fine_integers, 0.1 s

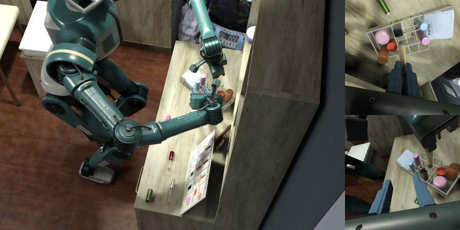R 483 -109 186, -29 77 -57, 95 27 -13, 37. L 527 2 159, 12 17 -98, -44 89 10, 5. Base. Camera 556 -1139 1722, -9 51 -86, 98 18 1
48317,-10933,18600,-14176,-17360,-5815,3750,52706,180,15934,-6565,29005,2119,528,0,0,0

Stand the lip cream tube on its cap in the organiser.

48313,-10936,18588,-14176,-17360,-5816,3750,52712,191,14737,-6560,29004,2124,10,-1,5,2
